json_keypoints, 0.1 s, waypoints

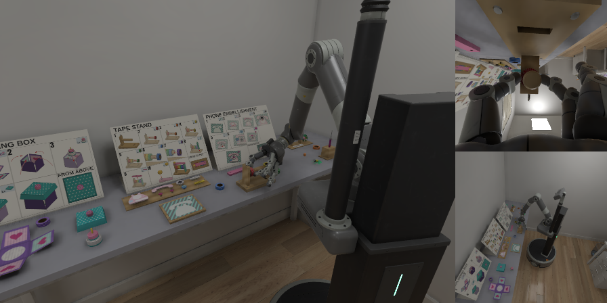R 385 278 75, -38 78 -49, -90 -43 1, 35, tips 0 -32 176, 30 94 177, 0 26 178, -30 94 177. Base. Camera -572 516 583, 91 -12 -39, -13 -99 -1
{"arm": {"points": [430.8, 183.5, 133.7, 409.6, 289.5, 74.6, 360.2, 265.7, 75.2], "thumb": [0.0, -32.3, 175.8], "index": [30.3, 94.1, 176.9], "middle": [0.0, 25.9, 177.6], "ring": [-30.3, 93.6, 176.6]}, "base": [0.0, 0.0, 0.000]}

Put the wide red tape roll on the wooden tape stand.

{"arm": {"points": [427.7, 188.9, 133.4, 399.7, 291.5, 74.4, 364.3, 274.5, 74.8], "thumb": [0.0, -26.7, 174.6], "index": [30.3, 94.7, 176.1], "middle": [0.0, 16.7, 175.6], "ring": [-30.3, 93.7, 176.5]}}
